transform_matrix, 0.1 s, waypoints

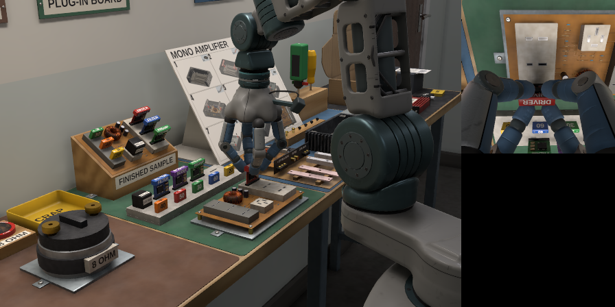R 491 -219 74, 3 2 -100, 77 63 3, 19, tips 0 -19 155, 19 0 155, 0 19 156, -19 0 155. Base. Camera 12 727 450, 46 -83 -32, -88 -48 -2
matrix: -0.633 0.774 0.027 0.491 0.775 0.632 0.017 -0.219 -0.004 0.032 -0.999 0.074; gripper: 0.019; thumb: 0.000 -0.019 0.155; index: 0.019 0.000 0.155; middle: 0.000 0.019 0.156; ring: -0.019 0.000 0.155
base: 0.000 0.000 0.000

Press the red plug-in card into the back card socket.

matrix: -0.631 0.775 0.025 0.491 0.776 0.631 0.019 -0.219 -0.001 0.031 -1.000 0.074; gripper: 0.024; thumb: 0.000 -0.022 0.154; index: 0.021 0.000 0.154; middle: 0.000 0.022 0.155; ring: -0.022 0.000 0.154
